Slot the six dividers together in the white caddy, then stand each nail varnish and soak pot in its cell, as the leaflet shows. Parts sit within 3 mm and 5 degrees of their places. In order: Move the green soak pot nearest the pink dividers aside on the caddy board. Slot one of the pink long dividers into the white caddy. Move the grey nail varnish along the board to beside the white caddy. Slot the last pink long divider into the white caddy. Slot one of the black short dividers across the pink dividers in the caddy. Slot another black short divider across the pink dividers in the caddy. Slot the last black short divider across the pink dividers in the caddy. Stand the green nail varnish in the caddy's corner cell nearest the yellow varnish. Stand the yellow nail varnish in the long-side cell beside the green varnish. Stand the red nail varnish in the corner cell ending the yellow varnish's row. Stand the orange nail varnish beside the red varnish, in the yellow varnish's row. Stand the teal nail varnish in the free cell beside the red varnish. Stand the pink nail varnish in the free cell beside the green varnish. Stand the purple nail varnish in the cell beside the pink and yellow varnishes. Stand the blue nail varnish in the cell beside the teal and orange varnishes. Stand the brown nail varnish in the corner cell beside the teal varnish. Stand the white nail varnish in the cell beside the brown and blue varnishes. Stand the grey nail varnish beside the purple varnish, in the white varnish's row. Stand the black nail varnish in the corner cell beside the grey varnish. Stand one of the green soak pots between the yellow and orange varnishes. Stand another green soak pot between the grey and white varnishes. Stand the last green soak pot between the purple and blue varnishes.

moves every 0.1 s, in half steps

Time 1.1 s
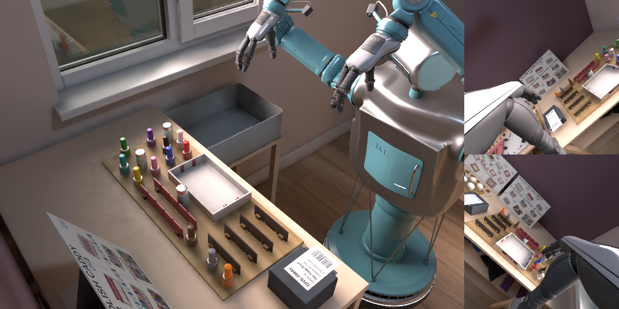C540 R523644529500600500422500437096t515488623i521606624m504606625e542647596 L570624451500600500578500563096t515512623i521394624m504394625e641616434

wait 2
L500502500
R500502500e502498504 Le502496496
Re502494506
hold
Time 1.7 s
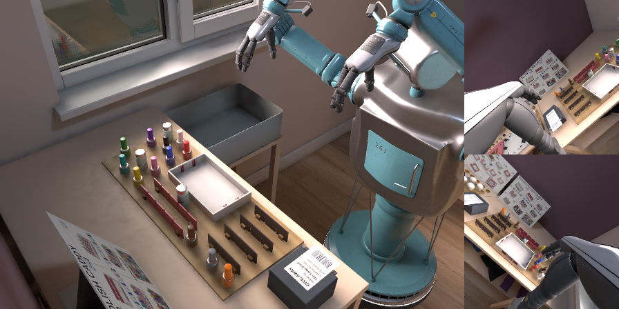C540 R523644529500600500422500437096t515488623i521606624m504606625e542647596 L570624451500600500578500562096t515512623i521394624m504394625e641615433

Re504492510 L500502498e504490492
Re507488512 Le506486492
R500500500e509486514 Le508482492
Re507486514 Le506484492
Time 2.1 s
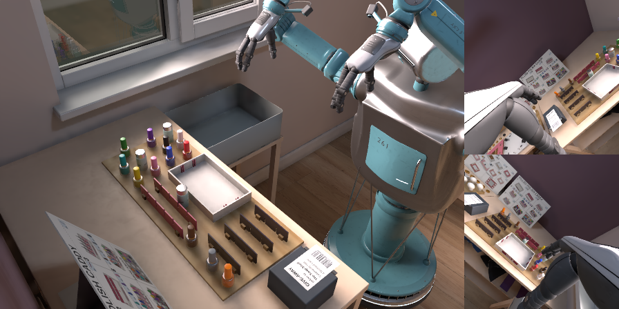C540 R523644529500600500422500437096t515488623i521606624m504606625e543645598 L570624451500600500578500563096t515512623i521394624m504394625e642613432

Re509484516 Le508482490
Re509482516 Le508478490
Re509480516 L500502500e508478492
R500502500e511480518 Le510476492
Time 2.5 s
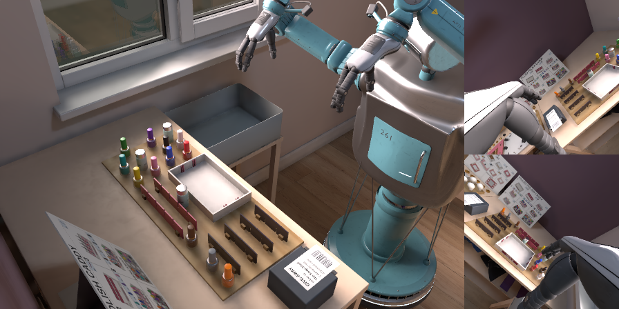C540 R523644529500600500422500437096t515488623i521606624m504606625e545641602 L570624451500600500578500563096t515512623i521394624m504394625e644608430

Re511478518 Le510476492
Re511476518 Le508474492
Re513474517 Le508474492
Re513474517 Le508474494
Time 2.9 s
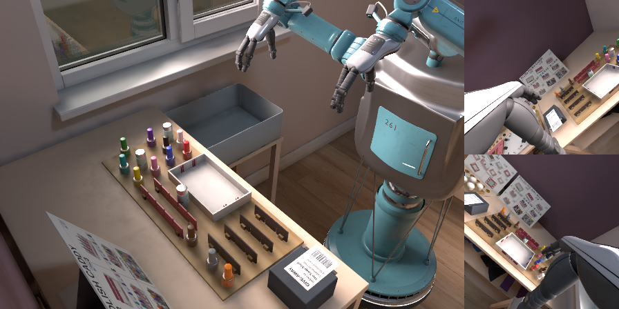C540 R523644529500600500422500437096t515488623i521606624m504606625e548636605 L570624451500600500578500563096t515512623i521394624m504394625e646603428

Re511476516 Le508476494
Re511476516 Le506476494
Re511472516 Le508474496
Re511472514 Le508474496
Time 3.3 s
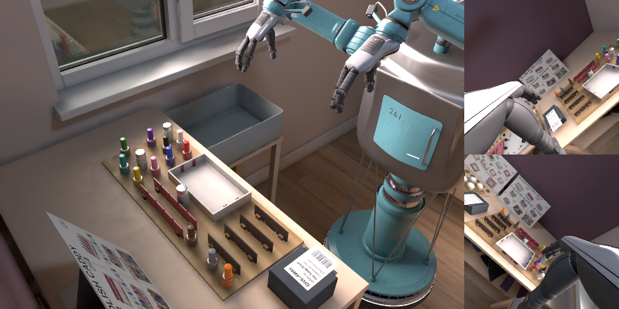C540 R523644529500600500422500437096t515488623i521606624m504606625e550630609 L570624451500600500578500562096t515512623i521394624m504394625e648598427

Re511474514 Le506474496
Re511472514 Le506474496
Re511470514 Le506474496
Re511470512 Le504474498
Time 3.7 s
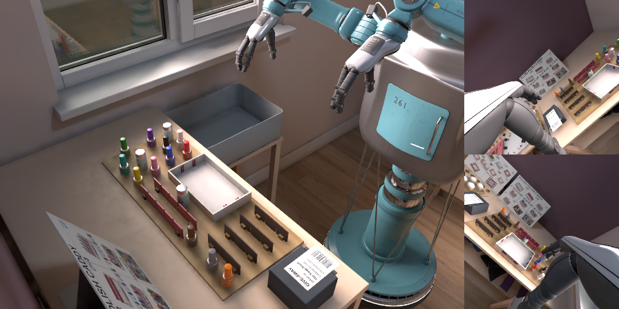C540 R523645529500600500422500437096t515488623i521606624m504606625e553624611 L570624451500600500578500563096t515512623i521394624m504394625e649592426

Re511470512 Le504474498
Re509470512 Le504474498
Re508468510 Le504472498
Re508466510 L500498500e504472498
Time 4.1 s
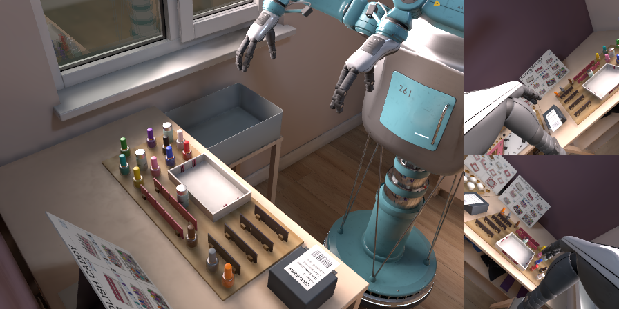C540 R523645529500600500422500437096t515488623i521606624m504606625e554618614 L570624451500600500578500563096t515512623i521394624m504394625e650586426

Re508464510 Le504472498
R500500500e508464508 Le502472498
Re508462508 Le502472500
Re506464508 Le502474500
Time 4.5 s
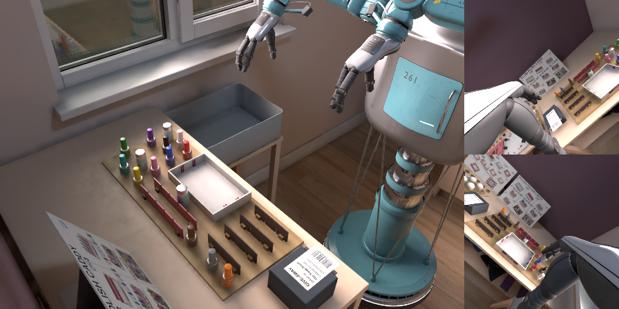C540 R523645529500600500422500437096t515488623i521606624m504606625e556610615 L570624451500600500578500563096t515512623i521394624m504394625e651580425

Re506468506 Le502476500
Re504470504 Le500476500
Re504472504 Le500480500
R500498500e504476504 L500498502e500482500
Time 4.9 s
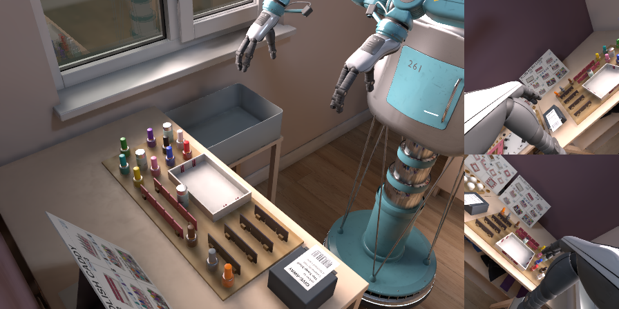C540 R523645529500600500422500437096t515488623i521606624m504606625e557603616 L570624451500600500578500563096t515512623i521394624m504394625e651575425

Re502480502 Le500486500
Re502482502 Le500486500
R500498500e502486502 Le500490500
Re502488502 L500498500e500492500
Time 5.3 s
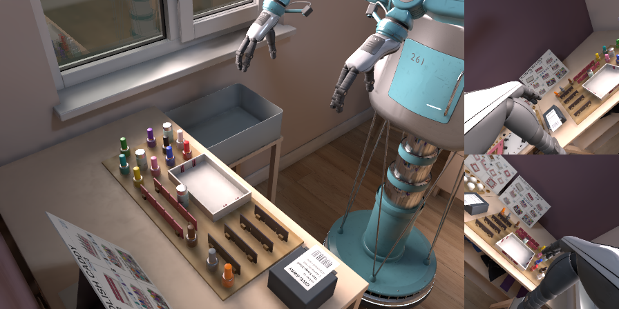C540 R523644529500600500422500437096t515488623i521606624m504606625e558600616 L570624451500600500578500563096t515512623i521394624m504394625e651573425

Re502490502 Le500492500
R500498500
hold
hold
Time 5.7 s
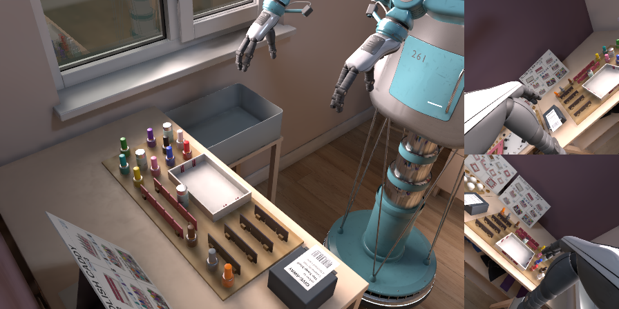C540 R523644529500600500422500437096t515488623i521606624m504606625e558598616 L570624451500600500578500562096t515512623i521394624m504394625e651572425

hold
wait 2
Li499500500m500507500
Li497500500m500533494
Li495500500m501556473
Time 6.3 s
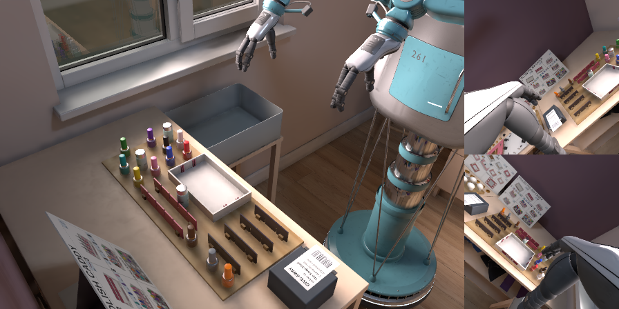C540 R523644529500600500422500437096t515488623i521606624m504606625e558598616 L570624451500600500578500563096t515512623i520394624m504405625e651572425

Li495500500m502551457
Lm502529460
hold
Lm500503491
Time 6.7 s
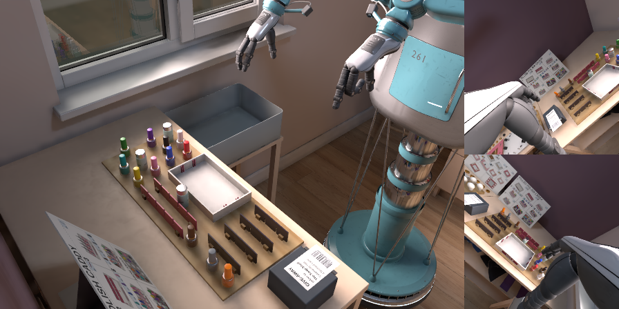C540 R523644529500600500422500437096t515488623i521606624m504606625e558598616 L570624451500600500578500563072t515512623i515395624m506456580e651572425

Lm500500494
hold
hold
Rm500497500
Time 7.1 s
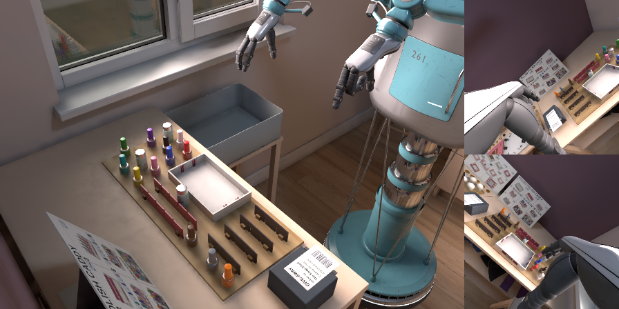C540 R523644529500600500422500437096t515488623i521606624m504606625e558598616 L570624451500600500578500563072t515512623i515395624m506456574e651572425

Ri498500500m500480498
Ri496500500m500453483
Ri495500500m502444459
Rm502460454
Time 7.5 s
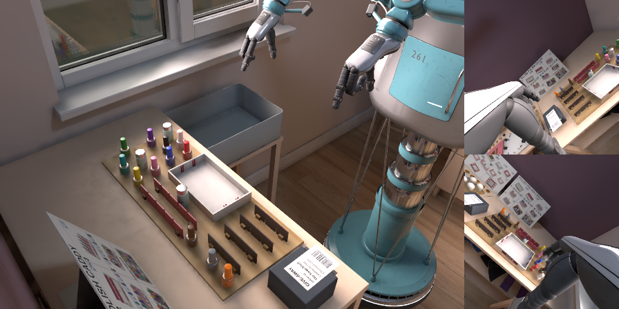C540 R523644529500600500422500437075t515488623i517605624m505551598e558598616 L570624451500600500578500563072t515512623i515395624m506456574e651572425

Ri498500500m502484467
hold
Rm500499495
hold
hold
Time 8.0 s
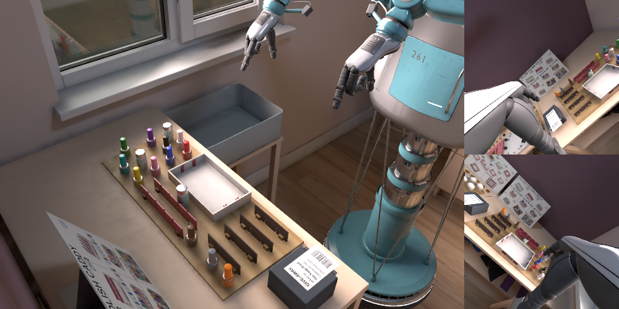C540 R523644529500600500422500437072t515488623i516605624m506543574e558598616 L570624451500600500578500563072t515512623i515395624m506456574e651572425

hold
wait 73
R503510488t500503501i499498501 L496516506500506500500t500497501i500508502
R509524472498502502500t500508501i499492501 L493536512500514500500t500492502i500514502
R514542451498504502500t500511501i500488501 L485564521500524502500t500489501i500516501
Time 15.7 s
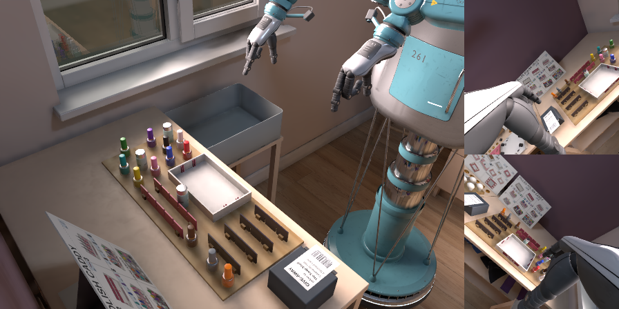C540 R524648525499600499421499438063t515493624i515599626m506543574e556598614 L569629453500600500582500557062t515507624i515405626m506456574e650574425

R517552435498506502500t500512500i500489500 L479588529498534502500t500489501i500512500
R521560425498506504500t500512500i500493499 L476604535498540502500t500490500i500510500e476556493
R520566421496506504500t500512500i500492499 L474608537500542504500t500490500i500512500e476556497
R522568419496506504500t500514500i500488500 L474608539500542504500t500490500i500511500
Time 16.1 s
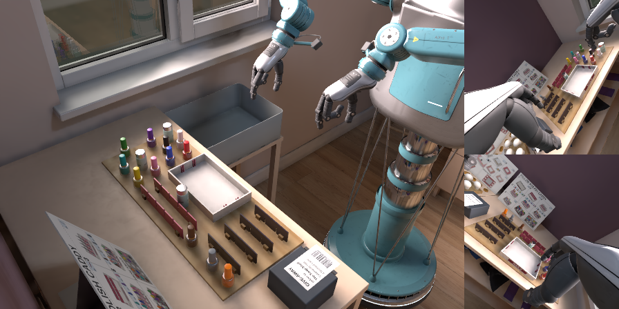C540 R528661510497600498419496442042t515508624i515587625m506543574e548597599 L564651461498600499595502531041t515494625i515420626m506456574e645585423

R522568419496506504500t500513500i500488500 L476608537500540504500t500490500i500504500
R521562423496506504500t500511500i500488500 L476604535500540504500t500491500i500503500
R521556429496506504500t500509500i500488500e486522411 L477598533500538504500t500502500e475562513
R516544445t500508500i500488500 L481576527500528502500t500496499i501511498m500500499
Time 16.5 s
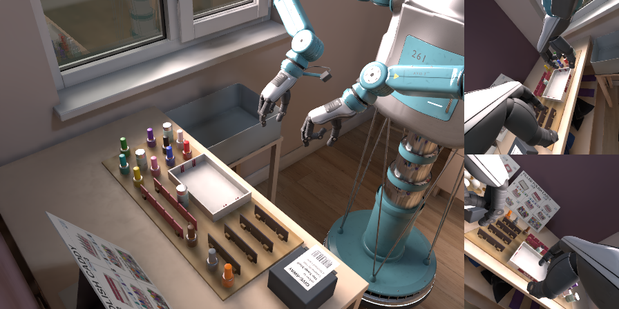C540 R532673494494600496417493445021t515521624i515572625m506543574e543602579 L559672468496600500600504504033t515488625i515424626m506456574e640599425

R510532463498504502500t500509500i500489500 L489550519500518502500t500499500i500501500m501500500
R505516482t500509500i500495500 L494524508500510502500t500495500
Rt500503500i500496500 Lt500496500i500499501m500500501
Rt500501500i500499500 Li500498500
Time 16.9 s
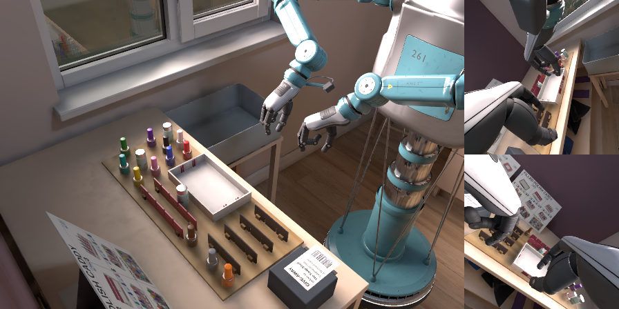C540 R533676490493600496416492447010t515529625i515564626m506543574e543604573 L558676470495600500600505497028t516484625i516426626m507456574e638603426

Rt500503499i500494499
Rt500502500i500499500 Li499498500
Rt500503499i500496499 B504496500
Rt500500501i500502500 B512490500
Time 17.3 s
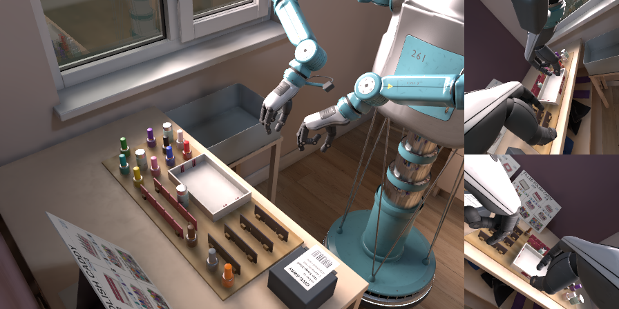C540 R532676490493600496416492446005t515531624i516561625m506543574e542604573 L557676470495600500600505498027t516482624i515424626m506456574e637603426

B521483500
B529477500
B536472500
Rt500500499 B542467500
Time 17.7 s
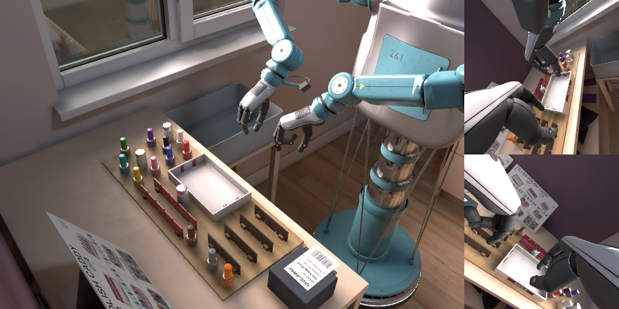C540 R514676490493600496416492447007t515530625i516562625m506543574e527604573 L539676470495600500600505498027t516482624i515424626m506456574e622603426

B546463500
B549460500
B551459500
B551459500
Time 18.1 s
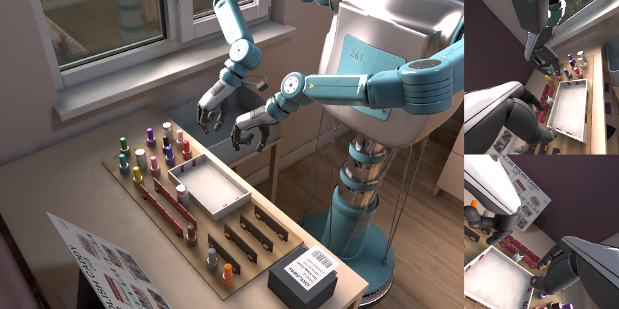C540 R486676490493600496416492447007t515530624i516562625m506543574e499604573 L511676470495600500600505498027t516482624i515424626m506456574e595603426

B550460500
B547462500
B543465500
B538469500
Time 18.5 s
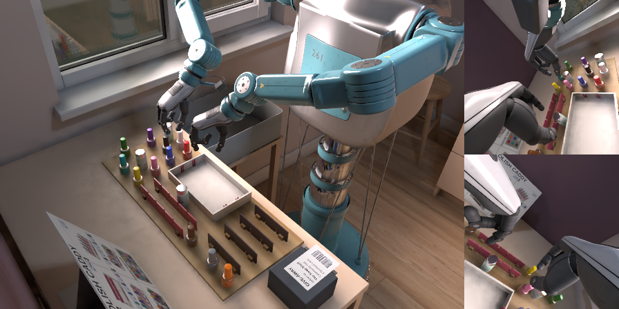C540 R460676490494600496416492447007t515530624i516562625m506543574e473604573 L484676470495600500600505498027t516482624i515424626m506456574e568603426

B531475500
B524481499
B516487499
B508494500
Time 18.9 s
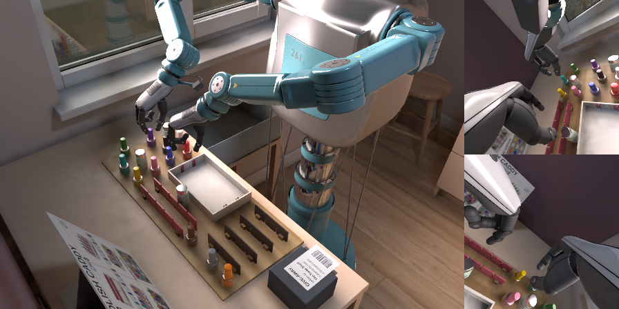C540 R447677490494600496416492447007t515530624i516562625m506543574e458604573 L472676470495600500600505498027t516482624i515424626m506456574e553603427

hold
hold
hold
hold
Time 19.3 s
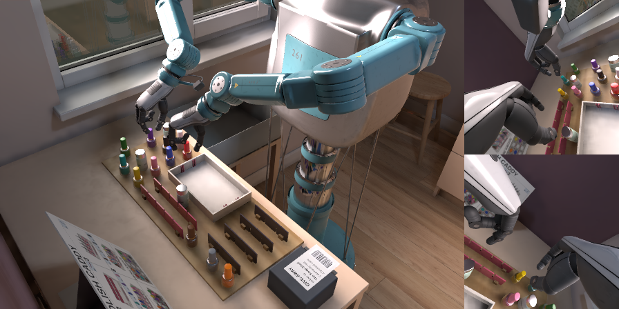C540 R448676490493600496416492447007t515530624i516562625m506543574e458604573 L473676470495600500600505498027t516482624i515424626m506456574e553603426

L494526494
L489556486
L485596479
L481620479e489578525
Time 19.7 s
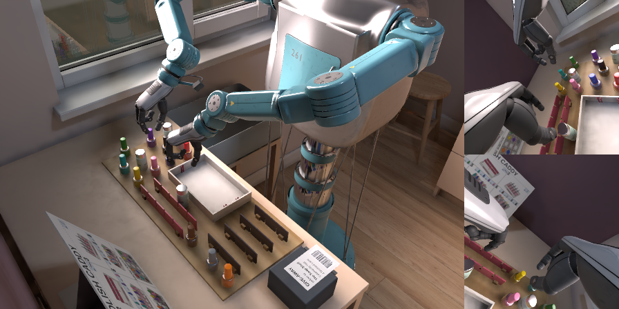C540 R448676490493600496416492447007t515530624i516562625m506543574e458604573 L470691467496600500600504498027t516482624i515424626m506456574e552611428

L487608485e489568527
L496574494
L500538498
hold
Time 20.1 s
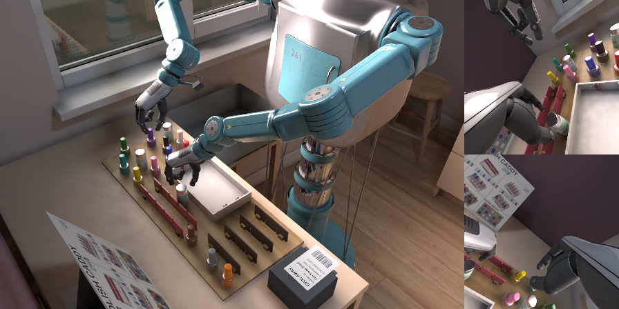C540 R448676490493600496416492447007t515530624i516562625m506543574e458604573 L469704465495600500600505498027t516482624i515424626m506456574e551622432

L500502500500498500500
hold
hold
L488496509
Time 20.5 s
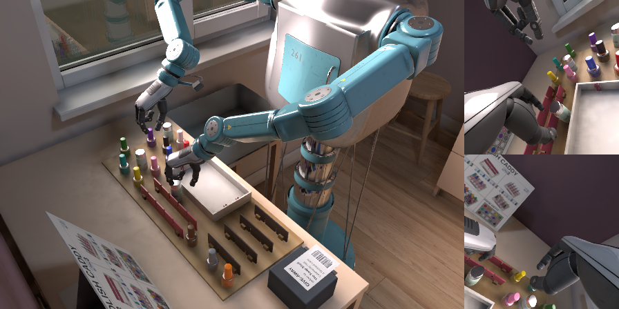C540 R448676490493600496416492447007t515530624i516562625m506543574e458604573 L469704466495600500600505498027t516482624i515424626m506456574e551623432

L479492517
L481496517
L492504506
hold
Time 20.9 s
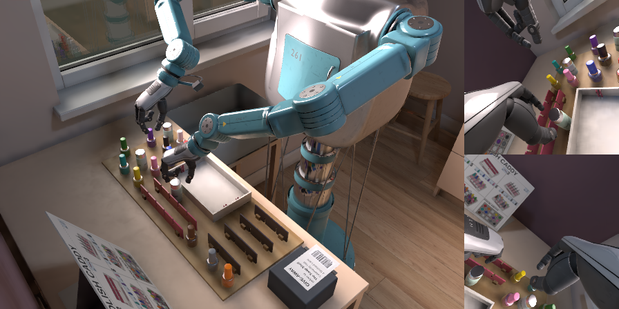C540 R448676490493600496416492447007t515530624i516562625m506543574e458604573 L466704468496600500600504498027t516482624i515424626m506456574e548623435

L500502498
hold
hold
R488518499 L491496512
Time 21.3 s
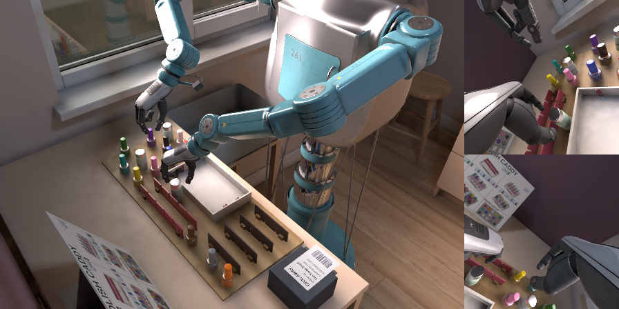C540 R448677490493600496416492447007t515530624i516562625m506543574e458604573 L466704468496600500600504499027t516482624i515424626m506456574e548623435

R476542497 L483494523
R468576497 L485498519
R466596498e503548480 L492506508
R478586499e505544478
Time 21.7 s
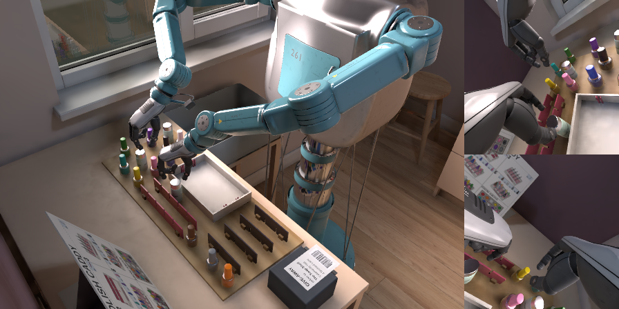C540 R441693490494600496416493447007t515530624i516562625m506543574e458611570 L463704471496600500600504498027t516482624i515424626m506456574e546624439

R492558498
R498528500
hold
hold
hold
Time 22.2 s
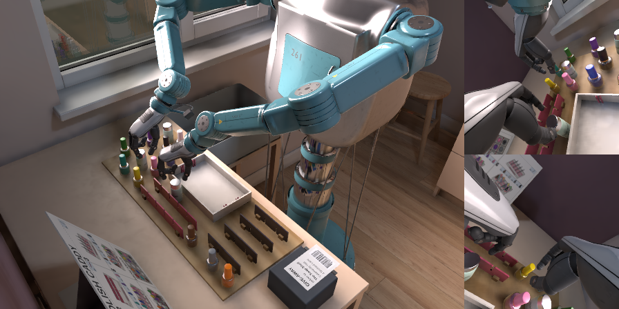C540 R441698490493600496416492447007t515530624i516562625m506543574e459616569 L463704471495600500600505498027t516482624i515424626m506456574e546624439

L500516500t499495500i500506500
L500532502e506534508
L500532502t500495500i500506500e508540508
L500522500t500496500i500506500e508528506
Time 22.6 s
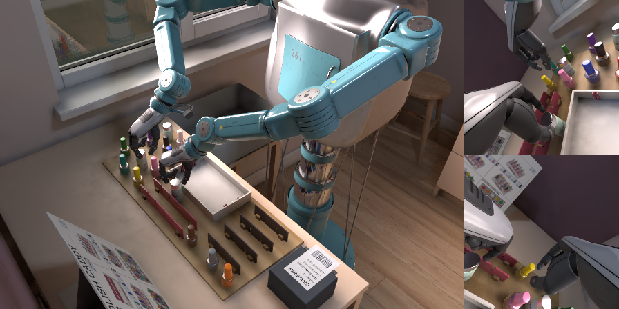C540 R441698490493600496416492447007t515530624i516562625m506543574e459616569 L463709472496600501600504498020t515477624i515430626m506456574e547629440

L500510498t500496500i500506500
Lt500496500i500506500
Lt500499499i500503499
L500496500t501495499i501507498m500500498
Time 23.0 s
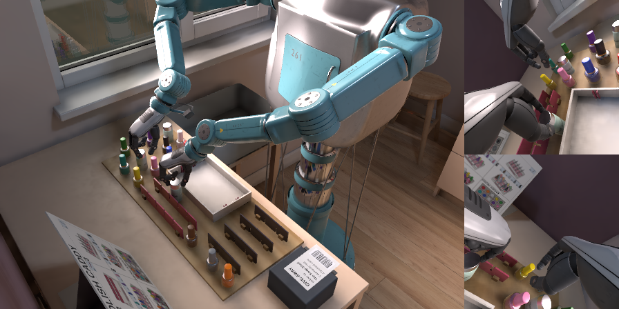C540 R441698490493600496416492447007t515530624i516562625m506543574e459616569 L463710472495600500600505498016t515476625i515433626m506456574e548631441

L500478500t501492498i501509497m500500497
L502454498i501508498m500500497
L513434483t501491498m500500497
L528430465t500491498m500500497
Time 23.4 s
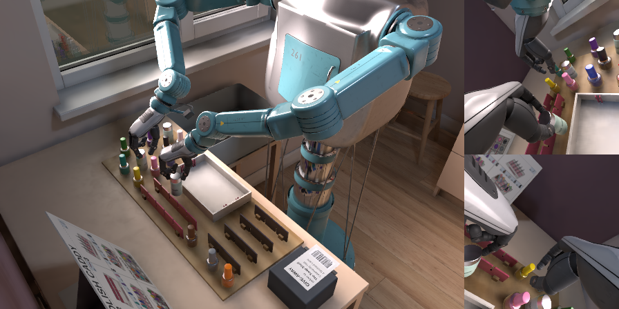C540 R441698490493600496416492447007t515530624i516562625m506543574e459616569 L464702470495600500600505498015t515475624i515435625m506456571e549626436

L553452436500502500500m500500497e549456424
L574480409m500500497e572468415
L585496394e588478416
L585504396m500500497e591482428
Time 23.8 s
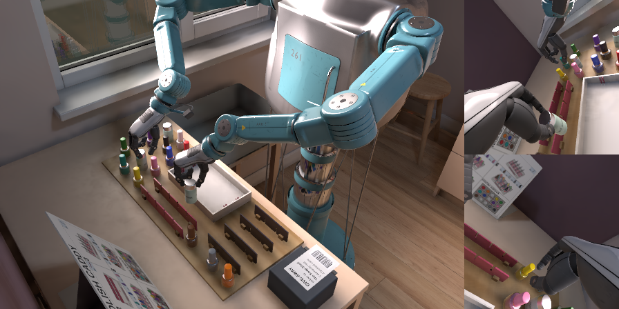C540 R441698490493600496416492447007t515530624i516562625m506543574e459616569 L478695453495600500600505498015t515475624i515434625m506456568e563619419

L568522419e570496453
L546540446m500500497e543514478
L521554473e518528497
L508554490m500499498e500532508
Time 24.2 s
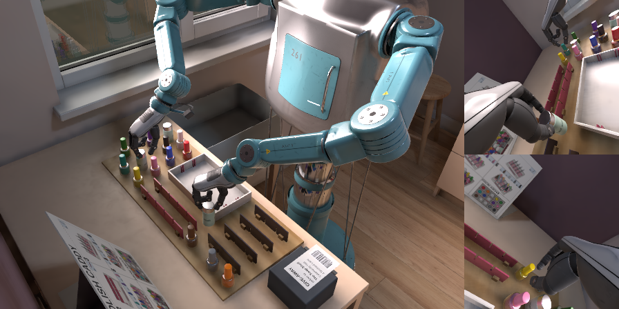C540 R441698490493600496416492447007t515530624i516562625m506543574e459616569 L488701441495600500600505498015t515475624i515434625m506456565e573621413

L500534500
hold
L500500500
hold
